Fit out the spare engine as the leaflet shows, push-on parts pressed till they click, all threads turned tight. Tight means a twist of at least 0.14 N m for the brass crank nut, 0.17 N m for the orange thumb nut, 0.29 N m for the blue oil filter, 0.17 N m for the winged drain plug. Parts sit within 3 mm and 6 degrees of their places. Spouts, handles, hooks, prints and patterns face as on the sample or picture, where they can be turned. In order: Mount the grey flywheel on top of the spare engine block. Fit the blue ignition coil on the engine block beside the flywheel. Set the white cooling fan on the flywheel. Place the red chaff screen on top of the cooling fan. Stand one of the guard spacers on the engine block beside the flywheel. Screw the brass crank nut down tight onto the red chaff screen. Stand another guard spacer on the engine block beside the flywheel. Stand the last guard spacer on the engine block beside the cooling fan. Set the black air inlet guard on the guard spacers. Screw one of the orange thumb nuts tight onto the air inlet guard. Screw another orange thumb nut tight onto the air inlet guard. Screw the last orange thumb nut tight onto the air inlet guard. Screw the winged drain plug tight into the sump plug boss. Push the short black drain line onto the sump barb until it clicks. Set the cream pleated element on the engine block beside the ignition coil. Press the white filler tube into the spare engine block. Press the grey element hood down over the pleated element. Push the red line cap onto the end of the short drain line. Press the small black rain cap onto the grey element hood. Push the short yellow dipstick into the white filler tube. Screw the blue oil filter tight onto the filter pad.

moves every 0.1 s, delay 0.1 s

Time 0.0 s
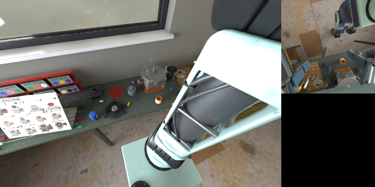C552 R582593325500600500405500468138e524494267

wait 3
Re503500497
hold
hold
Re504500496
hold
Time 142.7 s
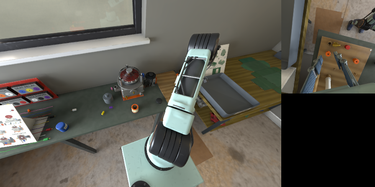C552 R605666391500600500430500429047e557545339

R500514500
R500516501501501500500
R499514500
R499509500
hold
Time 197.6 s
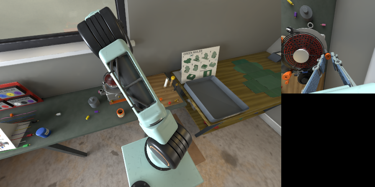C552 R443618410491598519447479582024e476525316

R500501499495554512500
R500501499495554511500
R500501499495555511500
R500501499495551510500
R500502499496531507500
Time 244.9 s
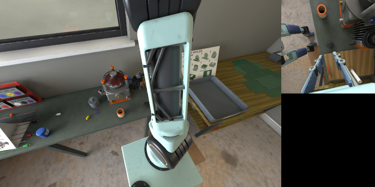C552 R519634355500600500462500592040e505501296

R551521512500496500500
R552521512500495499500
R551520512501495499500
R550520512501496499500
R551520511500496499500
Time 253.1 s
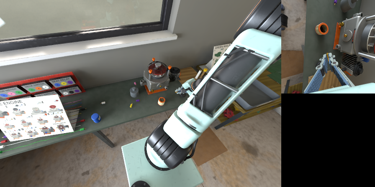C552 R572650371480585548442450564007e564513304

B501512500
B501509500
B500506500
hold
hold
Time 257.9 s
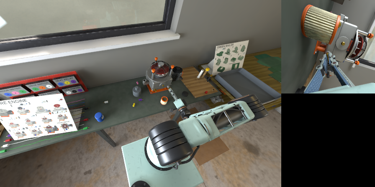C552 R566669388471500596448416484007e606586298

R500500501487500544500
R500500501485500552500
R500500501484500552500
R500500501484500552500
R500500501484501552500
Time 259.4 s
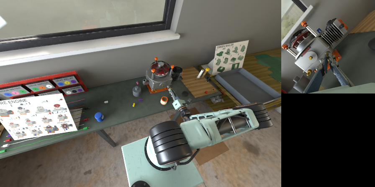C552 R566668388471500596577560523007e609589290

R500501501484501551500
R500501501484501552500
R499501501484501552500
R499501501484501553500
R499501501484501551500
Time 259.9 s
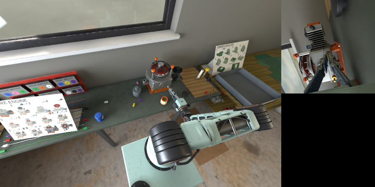C552 R566668388471500596482598494007e609590289

R499501501484501552500
R499501501484501552500
R499501501483500552500
R499500501483500552500
R499500501485501549500
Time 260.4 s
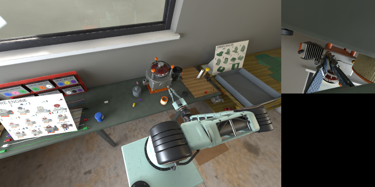C552 R566668388470500596411536472007e609590288

R499500501490501531500
R500500501496500511500
R500500501499500502500
hold
hold
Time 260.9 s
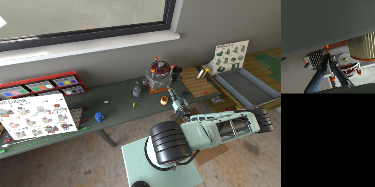C552 R566668388471500596404498471007e609591287

R500500501500500500536
R500500501500500498500
R500500501506500480500e500502499
R500500500512500460500
R500500500515501451500
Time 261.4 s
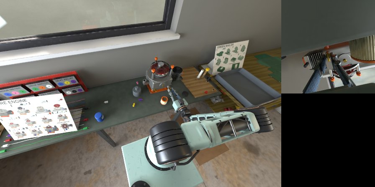C552 R566668388471500596405509471027e609591287

R500500500515500451500
R500500500515500450500
R500500500515500449500
R500500500515500450500
R500500500515500450500
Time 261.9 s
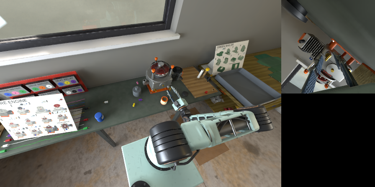C552 R566669388471500596454588486043e609590288

R500500500515500450500e500500500
R500500500515500449500
R500500500515500450500
R500500500515500449500
R500500500515500450500
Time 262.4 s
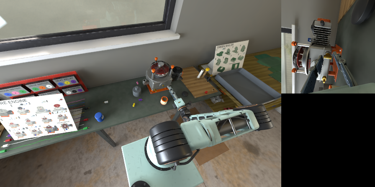C552 R566669388472500596545588513043e609589290

R500500500516500450500
R500500500516500450500
R500500500514500454460
R500500500508500471460
R500500500503500490460
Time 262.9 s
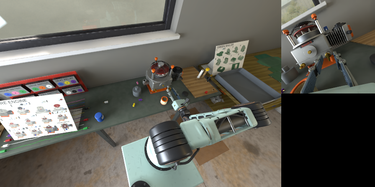C552 R566669388472500596595512528042e608589292

R500500500500500501465
R500500500498500508500
R500500500493500524500
R501500500488500540500
R501500500486500548500
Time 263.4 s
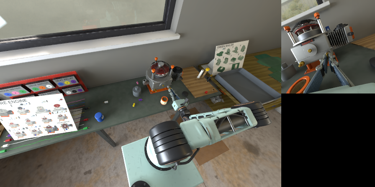C552 R566669388472500596592528527007e608589292

R501500500485500549500e502504492
R501500500485500549500
R501500500485501550500
R501500500485501549500
R501501500485500550500
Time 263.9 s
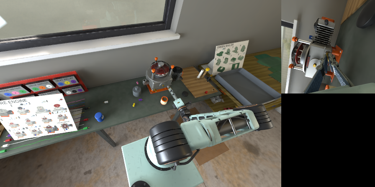C552 R566668388472500596539591511007e609590289

R501501500486501549500
R501501500485501550500
R501501500485501550500
R501501500485501549500
R501501500485501549500
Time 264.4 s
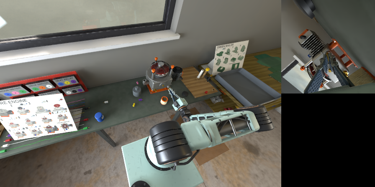C552 R566668388471500596450585485007e609590288

R501501500485501550500
R501502500485501550500
R501502500486501546500
R500502500491500529500
R500502500497500510500
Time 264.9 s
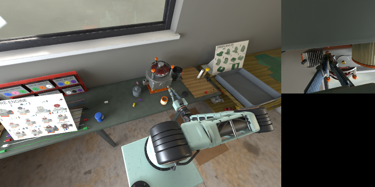C552 R566668389471500596405507471007e609590288

hold
hold
R500500500
hold
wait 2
R500501500500500501536
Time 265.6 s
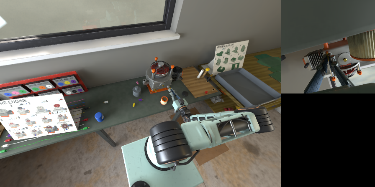C552 R566668389471500596404498471007e609590287

R500502500500501498500
R500501500506501480500
R500500500512500461500
R500500500514500452500
R500500500515500449500
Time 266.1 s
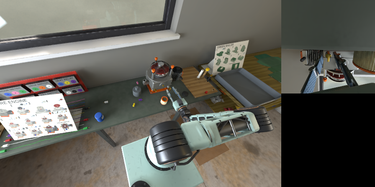C552 R566669389471500596415545474043e609590288

R499500500515500449500
R500500500515500450500
R500500500515500451500
R500500500515500449500e500500500
R500500500515500450500
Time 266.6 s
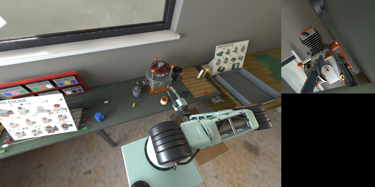C552 R566669389472500596490599497043e609590289

R500500500515500450500
R500500500515500449500
R500499500515500449500
R500500500515500449500
R500501500515500451500
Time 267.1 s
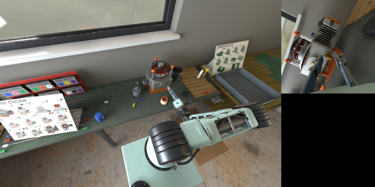C552 R566669389472500596568571520043e608589291

R500500500515500449500
R500500500514500453460
R500500500509499472460
R500500500503500491460
R500500500499500502463
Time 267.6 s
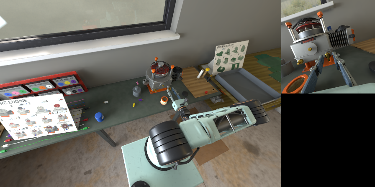C552 R566669388472499596596503528032e608588294

R500500500498500508500
R500500500493500523500
R500500500488500540500
R500500500486500548500e502504493
R501500500485500549500
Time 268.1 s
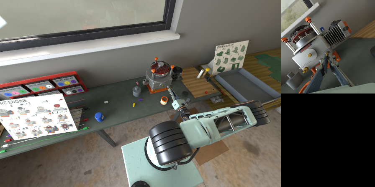C552 R566669389472500596585546525007e608589293

R501500500485501549500
R501500500485501549500
R501501500485500549500
R501501500485500550500
R501501500485501549500
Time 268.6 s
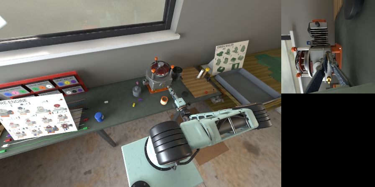C552 R566668389471500596513599504007e609589291

R501501500485501550500
R501501500485501549500
R501501500485501549500
R501501500485501549500
R501501500485501549500
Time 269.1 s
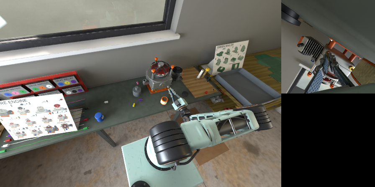C552 R566668389471500596429567478007e609590289

R500501500485501550500
R500501500486501546500
R500501500491500529500
hold
hold
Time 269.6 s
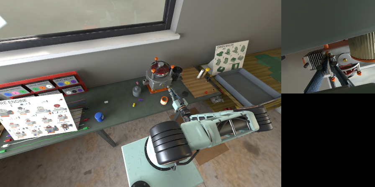C552 R566668389470500596405498470007e609590288

hold
R500501500500501501536
R500501500500501498500
R500501500506500480500e501502496
R500500500512500461500
R500500500515500451500
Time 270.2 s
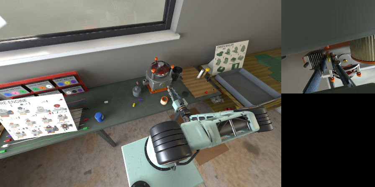C552 R566668389471500596405509471026e609591288

R499500500515500449500
R499500500515500449500
R500500500515500449500
R500500500515500450500
R500500500515500449500
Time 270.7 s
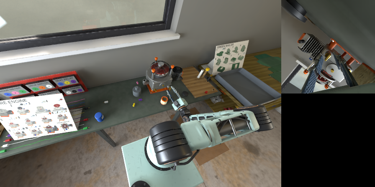C552 R566668389472501596462592488043e609590289

R500500500515500449500
R500500500515500450500
R500500500515500450500
R500499500515500450500e499500503
R500500500515499450500
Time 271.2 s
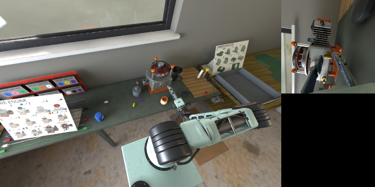C552 R566668389472500596545588513043e608589291

R500500500515499449500
R500500501516500449500
R500500500515500453460
R500500500509500471460
R500500500503500491460
